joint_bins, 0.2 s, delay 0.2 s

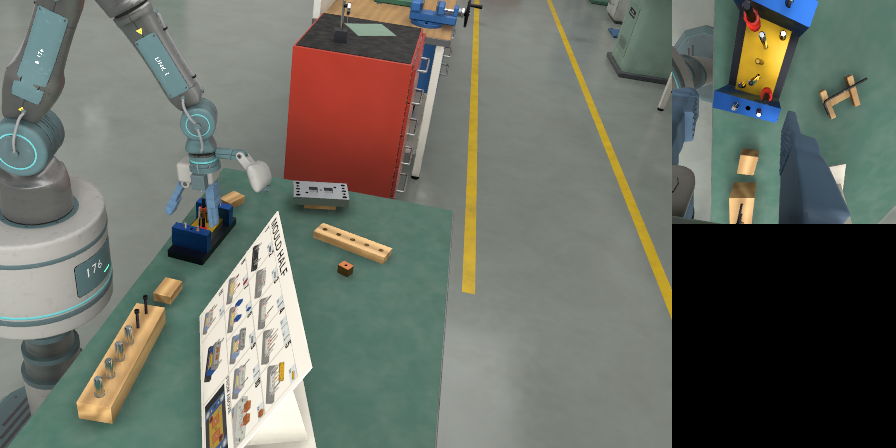R joints -15 14 135 -5 25 109, 414 93 106, 11 0 -99, 99 -1 11, 90. Torso joints 195. Base. Camera 906 -1093 924, -14 83 -53, 97 23 11

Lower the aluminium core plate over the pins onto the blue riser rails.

113 142 108 138 130 85 255 128 128 128 128
